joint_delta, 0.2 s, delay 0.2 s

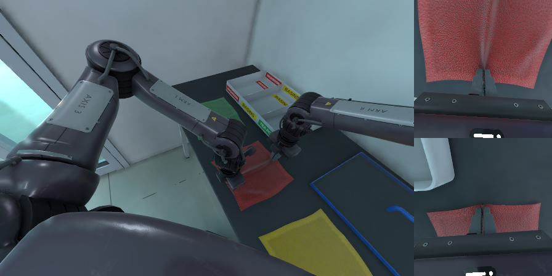R joints 102 23 -125 84 -61 14 16, 534 -143 835, 0 0 -100, -70 -72 0, 3. L joints 98 19 -116 116 -59 -11 140, 377 10 836, 12 -12 -98, -70 -71 0, 3. Torso joints 702. Base. Camera 126 24 1406, 58 19 -79, 31 -95 0

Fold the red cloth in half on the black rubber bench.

R565561507590467508516497 L538481559542445540573498 T502 B500500500
